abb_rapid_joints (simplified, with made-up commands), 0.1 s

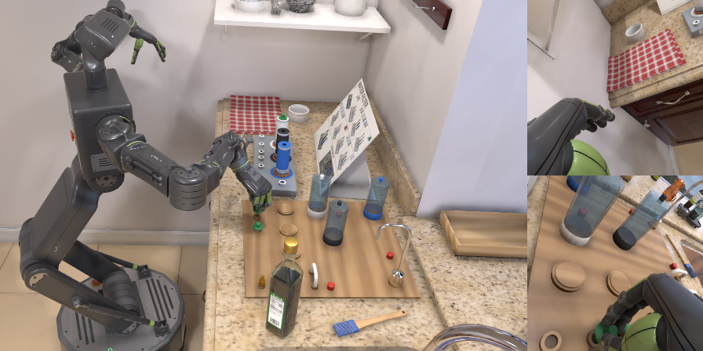R joints 104 72 -109 127 54 -93 106, 420 -362 60, 1 0 -100, 63 -77 1, 5, tips 15 36 124, 24 56 125, 6 57 125, -10 40 60, -21 41 54. L joints 112 107 -62 131 103 -97 26, 259 403 251, 0 -1 -100, -100 0 0, 96, tips 15 12 123, 21 -106 124, 4 -106 125, -13 -107 122, -28 -104 102. Torso joints 421. Base. Camera -107 -1471 1022, 36 74 -57, 92 -39 7
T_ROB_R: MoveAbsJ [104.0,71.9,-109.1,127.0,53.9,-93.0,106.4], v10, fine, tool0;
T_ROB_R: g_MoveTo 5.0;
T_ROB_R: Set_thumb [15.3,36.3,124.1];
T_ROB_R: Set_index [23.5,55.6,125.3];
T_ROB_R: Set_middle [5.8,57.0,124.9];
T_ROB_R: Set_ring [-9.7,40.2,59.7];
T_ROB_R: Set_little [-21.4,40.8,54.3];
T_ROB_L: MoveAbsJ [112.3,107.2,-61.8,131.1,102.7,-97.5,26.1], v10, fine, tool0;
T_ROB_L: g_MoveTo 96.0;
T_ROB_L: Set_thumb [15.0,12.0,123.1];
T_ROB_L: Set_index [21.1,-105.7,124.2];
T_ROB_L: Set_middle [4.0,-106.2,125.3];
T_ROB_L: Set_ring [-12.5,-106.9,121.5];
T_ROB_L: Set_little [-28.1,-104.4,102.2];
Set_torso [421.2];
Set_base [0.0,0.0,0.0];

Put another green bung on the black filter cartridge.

T_ROB_R: MoveAbsJ [107.2,69.4,-105.4,125.8,58.9,-95.7,102.7], v300, fine, tool0;
T_ROB_R: g_MoveTo 0.0;
T_ROB_R: Set_thumb [17.1,50.9,118.9];
T_ROB_R: Set_index [22.0,48.7,122.7];
T_ROB_R: Set_middle [5.4,50.8,122.4];
T_ROB_R: Set_ring [-9.7,41.2,57.6];
T_ROB_R: Set_little [-21.0,40.6,52.7];
